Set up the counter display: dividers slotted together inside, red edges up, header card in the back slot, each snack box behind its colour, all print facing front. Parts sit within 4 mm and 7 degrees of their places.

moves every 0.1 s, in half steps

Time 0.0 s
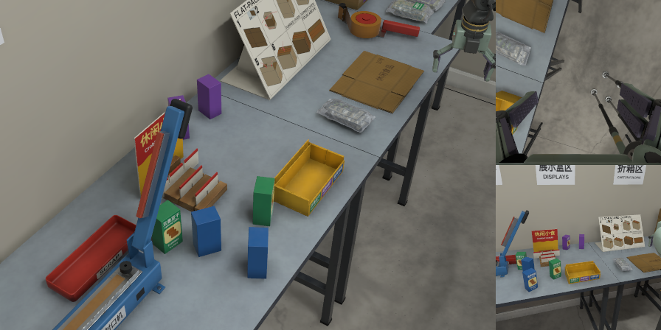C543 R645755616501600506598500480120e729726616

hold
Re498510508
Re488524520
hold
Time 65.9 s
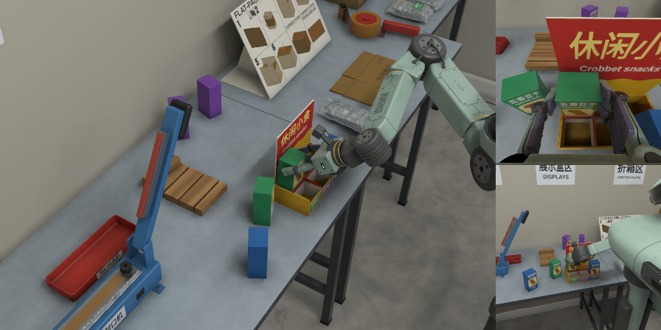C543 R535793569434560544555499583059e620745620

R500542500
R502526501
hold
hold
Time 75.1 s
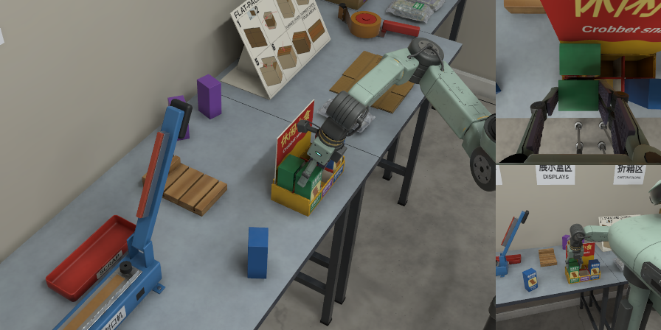C543 R544794562475595517555499584063e618747620

hold
hold
hold
R500486500
R500468500
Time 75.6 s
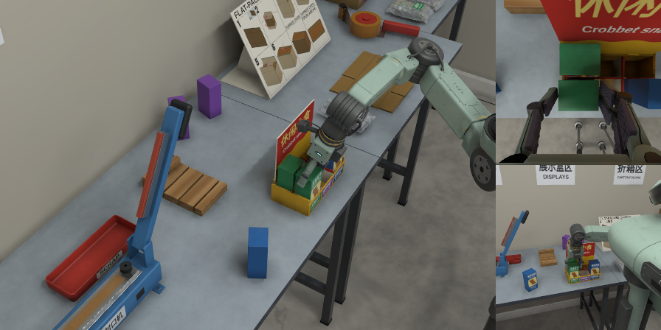C543 R544793562475595517555499584067e618747619

R499446498
R496434491500498500500
R483442472500492500500
R468462452499486498511
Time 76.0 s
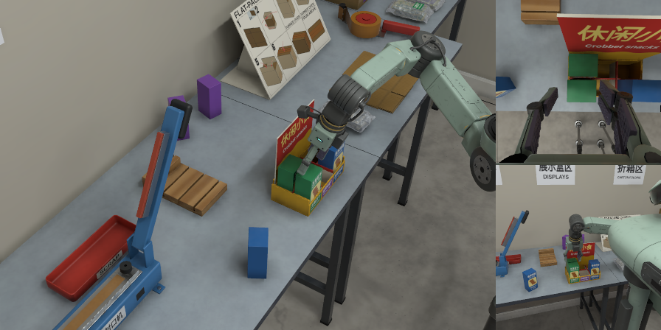C543 R543781559474595516553499585067e616741617

R454480432499480498500
R450494418500476500500
R446498411500474500500e423500448
R445498412498474499500
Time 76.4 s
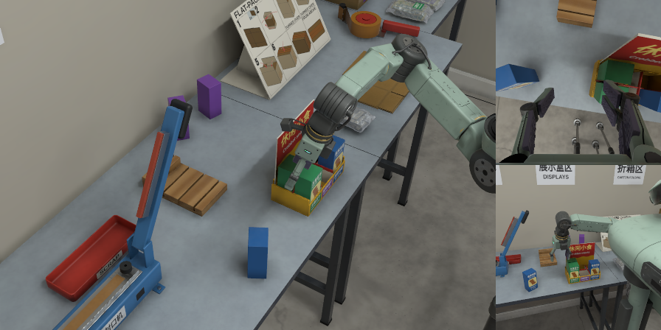C543 R532778543474596512538499593078e601738607

R445500414498476499500
R445500414499476502500
R445498412499474502500
R447500413499474502500
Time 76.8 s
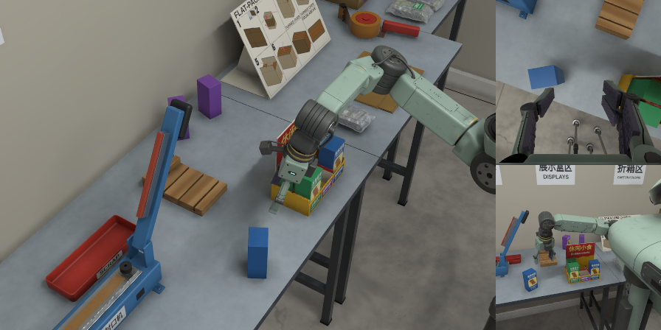C543 R520777524473596506520499598078e587738593

R448502417499476502500
R454508427499480502500
R470522457499488504500
R488534482e489524495
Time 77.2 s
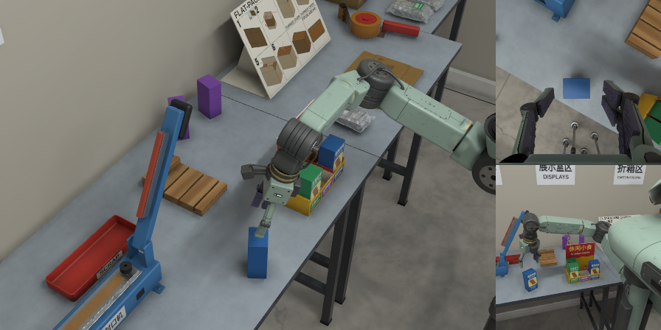C543 R511779509471596502505499600078e578739581

R498526499498498501500
hold
hold
hold
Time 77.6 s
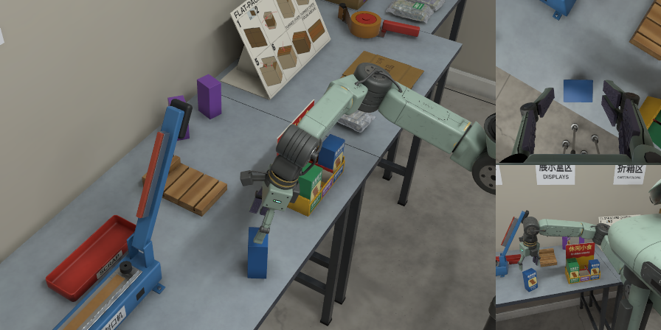C543 R511783508471596501504500600078e577742582

R498518499
R498536499502502501500
R498546499
R500546500
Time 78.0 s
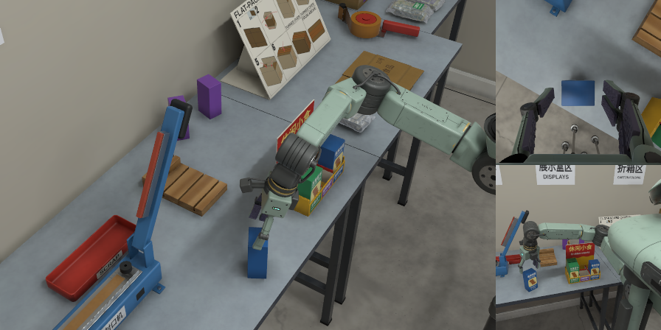C543 R510788508471596502505499600078e577744582

R500536500
R500522500
R500510500
hold
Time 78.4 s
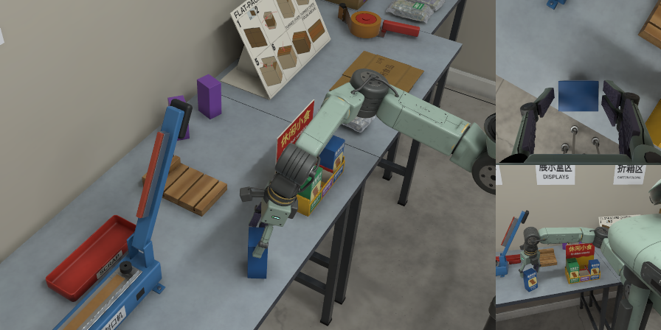C543 R510795508470595502505499600078e577747583

R500500500
R500500500500500500479
hold
hold
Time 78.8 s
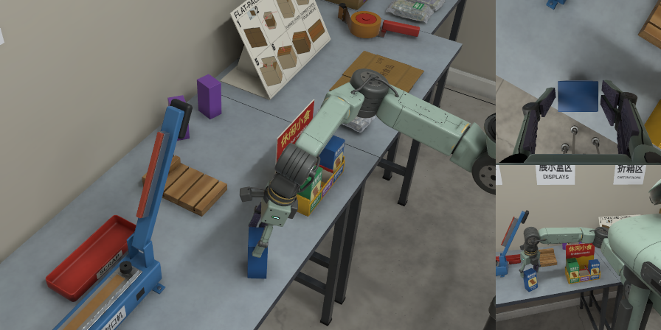C543 R510795508470595502505499600071e577747583

hold
hold
hold
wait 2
R500484500
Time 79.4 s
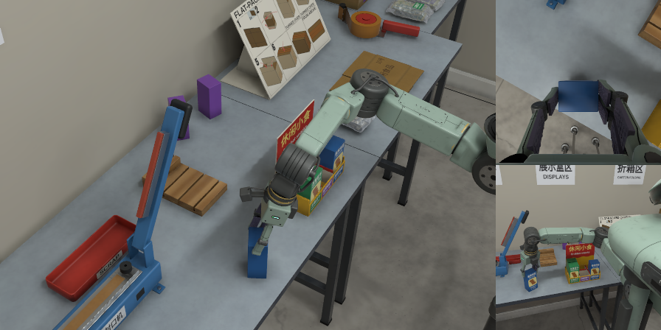C543 R510795508470595502505499600059e577747583

R500466500
R502438499
R503418503
R510418515501504498500
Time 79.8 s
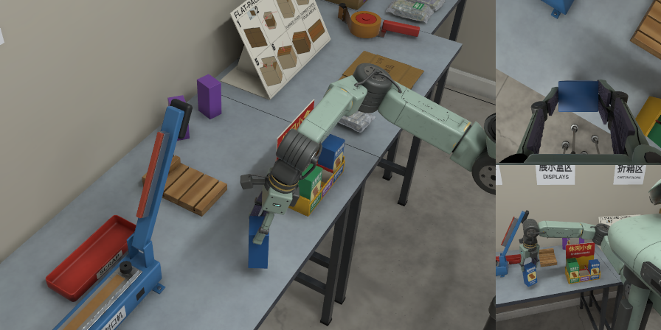C543 R511783509470595502505499600059e578741582

R520428534501506498500
R534444559500512500500
R547458579500516500500e546488560
R552466589500516500500
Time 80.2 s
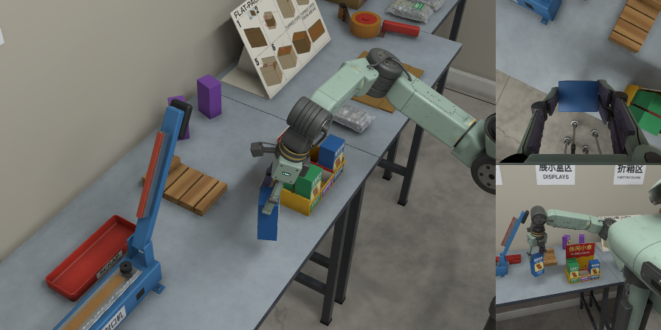C543 R518770520471596505513499599059e585735589

R551470588501516498500
R552468589501518498500
R554466589501518498500
R554466589500518500500
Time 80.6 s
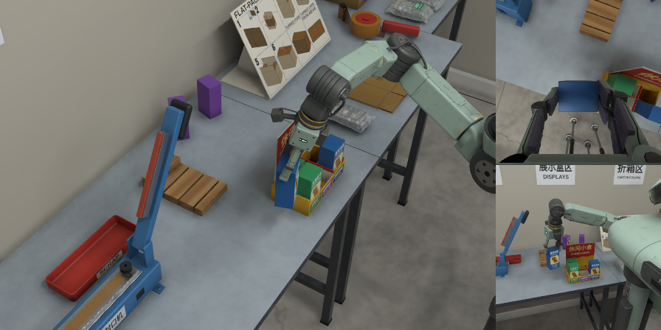C543 R529763540472596508526500597059e599732603

R552468589500518500500
R551470593501518498500e568502546
R549474592501518498500e566506541
R545480593502518501500e581490537
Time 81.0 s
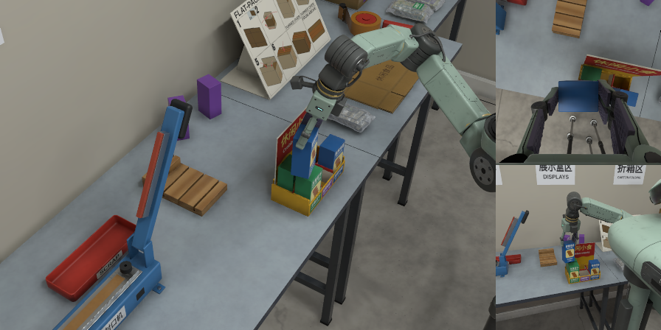C543 R539757557473596511537500593059e614732613

R541488594502516501500e589482531
R536498597500514500500e583496529
R530506602500514500500e571516528
R527510605502514501500e568520525
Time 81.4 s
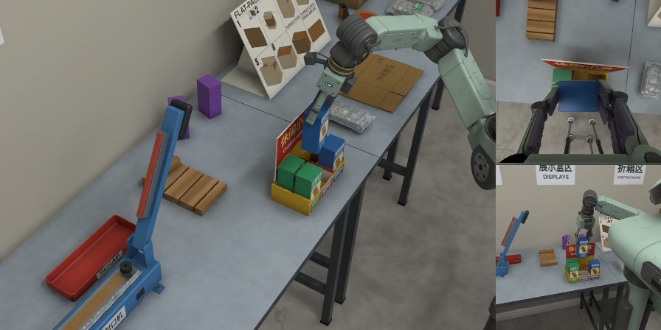C543 R548755580474595515548500588059e632732620

R525514598502514501500e573500514
R518524569500510500500e560496508
R512532539500506500500
R504524516
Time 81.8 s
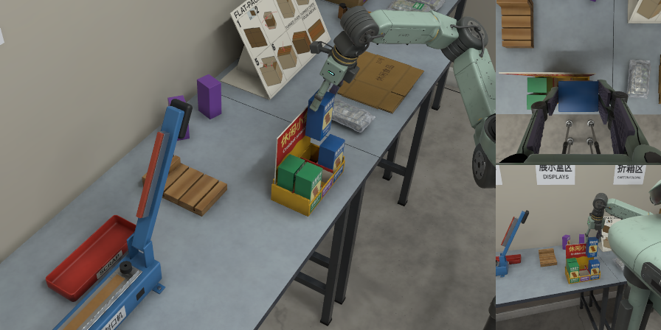C543 R553760596475595517555500584059e644734622

hold
hold
R500498500
R500502500
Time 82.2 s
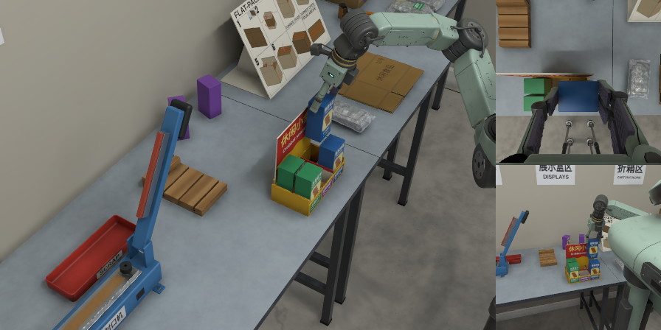C543 R553762597475595517555500583059e645734623

R498518501502500501500
R495538503
R496560501
R498570501
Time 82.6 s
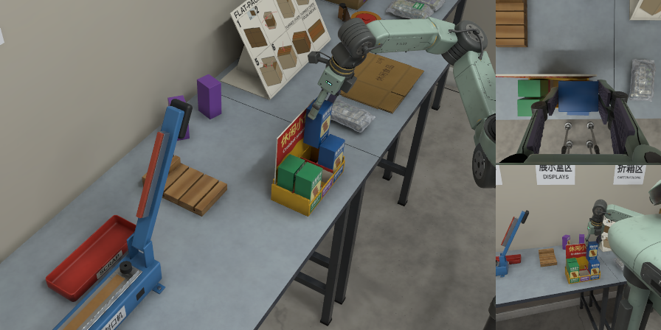C543 R552769597475595518555499583059e645738624

R500562500
R501548498
R500544500
R500548500
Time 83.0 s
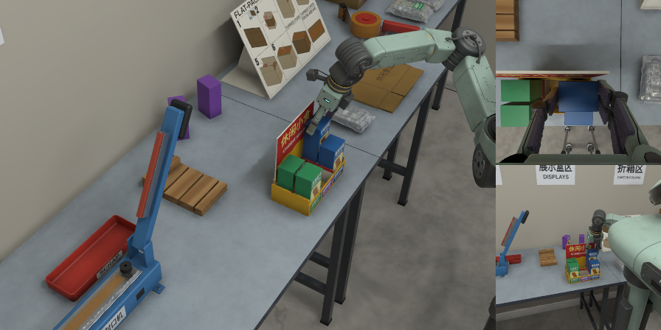C543 R552780597475595518555499583059e646743625

R502550501
R502552501
R500540500
R500526500
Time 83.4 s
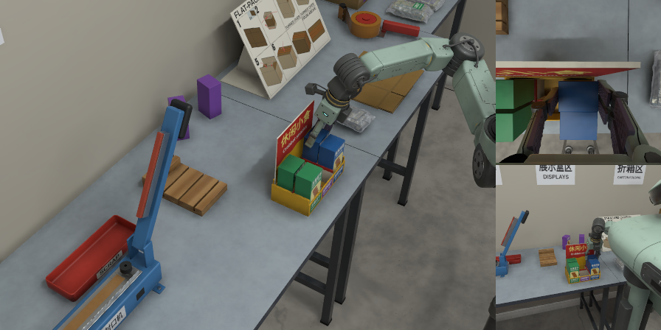C543 R552792597475595518555499583059e647748627

hold
R500502500
hold
hold
R500500500500500500508
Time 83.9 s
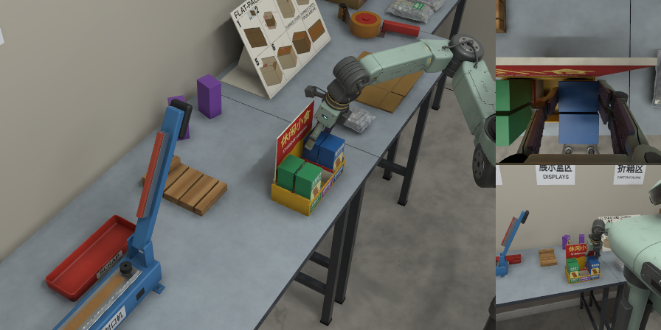C543 R552794597475595518555499583059e647749627

hold
hold
hold
hold
hold
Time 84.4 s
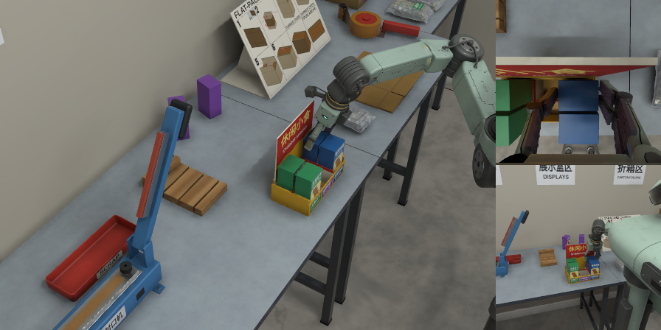C543 R552794597475595518555499583067e647749627

R500486500
R500466500
R501442502502496501500e497478495
R504430507502492499500e500472494
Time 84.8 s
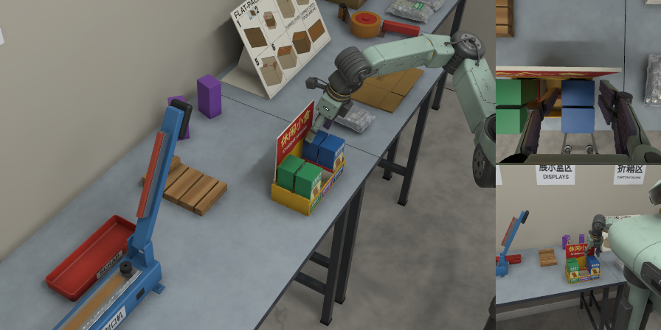C543 R552787597474595518554499584067e647746626

R511436522506478493500e507478496
R517454536511462489497
R520472547514448485500
R524482550515442483500
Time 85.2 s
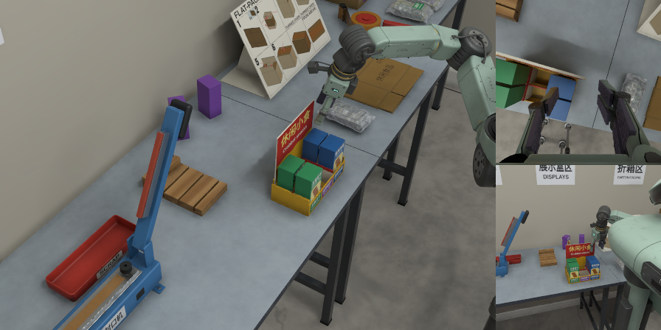C543 R556776606477596518525487596064e650743626

R526484551514442485500
R524486548514446485500e528490497
R517490538509460488500e527474493
R508494523506476493500e517476492
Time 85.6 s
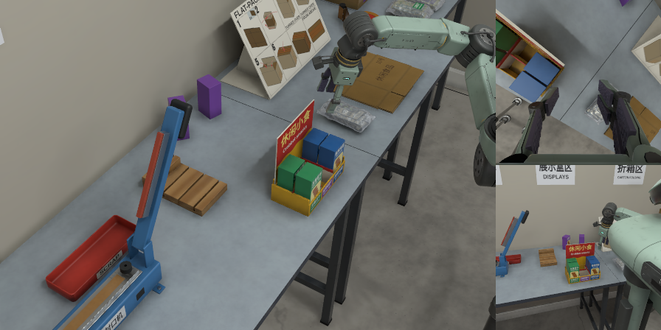C543 R560773615480596519489479597064e656741625

R506496510503488497500
hold
R500500500
hold
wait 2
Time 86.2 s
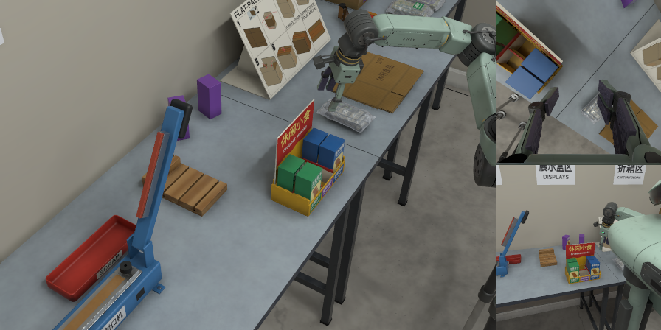C543 R560773615480596519485478596064e657739625

B504499500
B514497500
B528494500
B541492500
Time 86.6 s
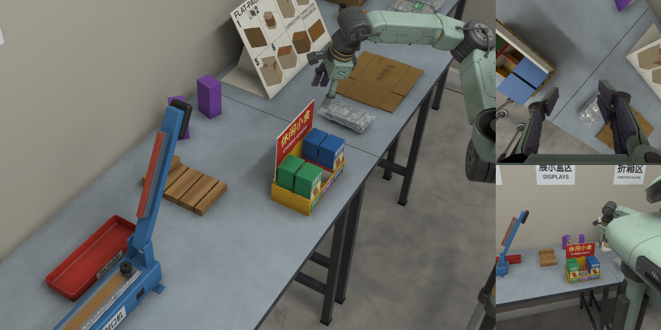C543 R555772621480596519486478596064e653739629

B551490500
B556488500
B558487500
B556488500
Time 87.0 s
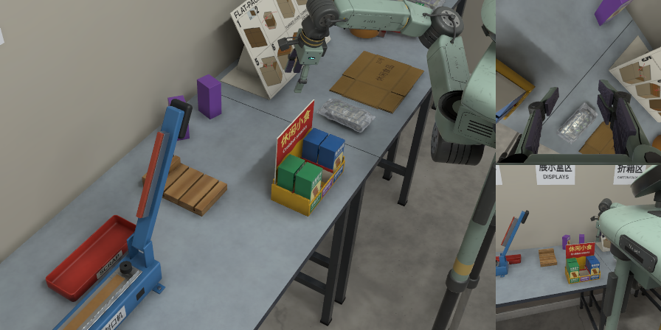C543 R537773639480596519486478597064e636739646

B550490500
B540492500
B526494500
B512497500
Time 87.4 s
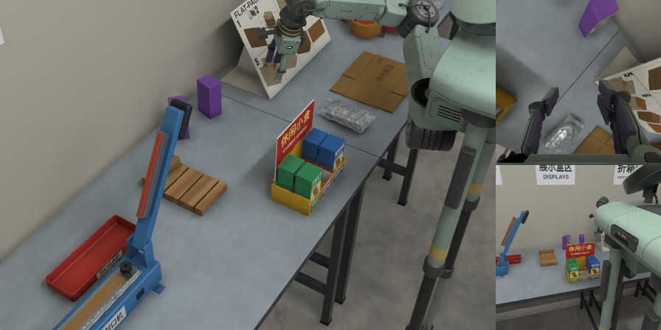C543 R525773650480596519485478597064e622739658

hold
hold
hold
hold
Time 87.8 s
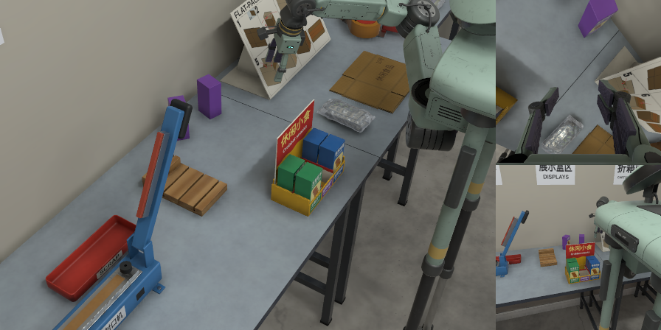C543 R526773649480596519486478596064e622739659

hold
hold
R486500496502492499500
R469502494504480495500
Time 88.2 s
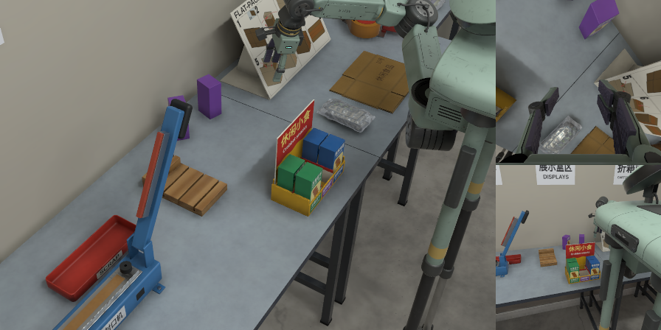C543 R524773649480596519481477596064e621739659

R445504489507464489500
R428506484510450486500
R416506481512442485500
R414504481512442485500
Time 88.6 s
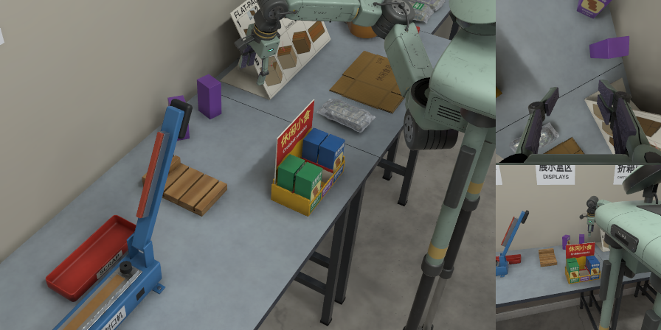C543 R508774646484597519445475580064e605738657

R412504480512440485500
R412506482511440484500
R412506482511440484500
R414506483511442484500
